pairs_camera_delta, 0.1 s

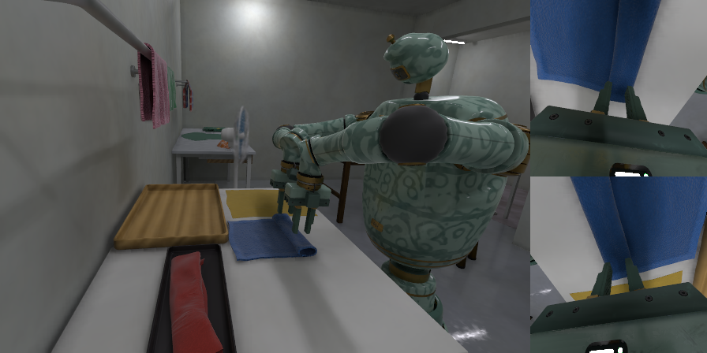R 64 103 877, -12 96 23, -97 -6 -25, 25. L 98 140 754, -12 96 25, 96 5 26, 25. Base. Camera 386, 6 -96 -26

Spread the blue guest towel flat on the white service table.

R: position x=-1 y=+4 z=+5 grip=+40 | L: position x=+1 y=+6 z=+0 rotation rx=+0.1 ry=+0.1 rz=-0.1 grip=+40 | base forward=+0 left=+0 turn_left=+0.0
